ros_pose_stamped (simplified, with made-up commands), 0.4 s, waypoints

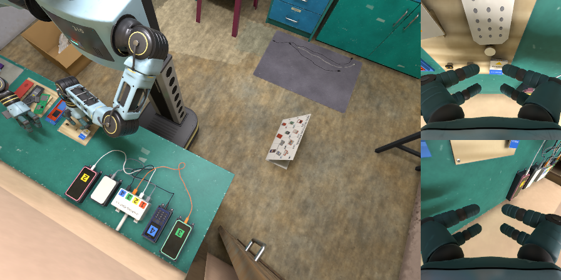R 446 -218 896, 38 66 -65, -15 74 66, 29, tips 19 -23 109, 19 23 109, -19 23 109, -19 -23 109. L 334 -99 844, 43 0 -90, 1 100 0, 30, tips 19 23 109, 19 -23 109, -19 -23 109, -19 23 109. Base. Camera 403 613 1774, -29 -15 -95, -46 89 -1
right_pose: {position: {x: 0.4461, y: -0.2178, z: 0.8965}, orientation: {x: 0.001, y: 0.908, z: 0.363, w: 0.211}}
right_gripper: {position: 0.0294}
right_thumb: {thumb_x: 0.0185, thumb_y: -0.0228, thumb_z: 0.1094}
right_index: {index_x: 0.0186, index_y: 0.0228, index_z: 0.1086}
right_middle: {middle_x: -0.0186, middle_y: 0.0228, middle_z: 0.1089}
right_ring: {ring_x: -0.0186, ring_y: -0.0230, ring_z: 0.1089}
left_pose: {position: {x: 0.3338, y: -0.0994, z: 0.8444}, orientation: {x: 0.003, y: 0.975, z: 0.000, w: 0.222}}
left_gripper: {position: 0.0302}
left_thumb: {thumb_x: 0.0186, thumb_y: 0.0230, thumb_z: 0.1092}
left_index: {index_x: 0.0186, index_y: -0.0234, index_z: 0.1088}
left_middle: {middle_x: -0.0186, middle_y: -0.0233, middle_z: 0.1091}
left_ring: {ring_x: -0.0186, ring_y: 0.0231, ring_z: 0.1089}
base: {forward: 0.0000, left: 0.0000, turn_left: 0.000}

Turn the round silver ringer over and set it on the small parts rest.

right_pose: {position: {x: 0.4463, y: -0.2175, z: 0.8965}, orientation: {x: 0.001, y: 0.908, z: 0.363, w: 0.211}}
right_gripper: {position: 0.0292}
right_thumb: {thumb_x: 0.0185, thumb_y: -0.0227, thumb_z: 0.1095}
right_index: {index_x: 0.0186, index_y: 0.0233, index_z: 0.1084}
right_middle: {middle_x: -0.0186, middle_y: 0.0221, middle_z: 0.1084}
right_ring: {ring_x: -0.0186, ring_y: -0.0233, ring_z: 0.1085}
left_pose: {position: {x: 0.3394, y: -0.0986, z: 0.8053}, orientation: {x: 0.002, y: 0.976, z: -0.003, w: 0.216}}
left_gripper: {position: 0.0298}
left_thumb: {thumb_x: 0.0186, thumb_y: 0.0225, thumb_z: 0.1085}
left_index: {index_x: 0.0186, index_y: -0.0235, index_z: 0.1087}
left_middle: {middle_x: -0.0186, middle_y: -0.0240, middle_z: 0.1097}
left_ring: {ring_x: -0.0186, ring_y: 0.0235, ring_z: 0.1092}
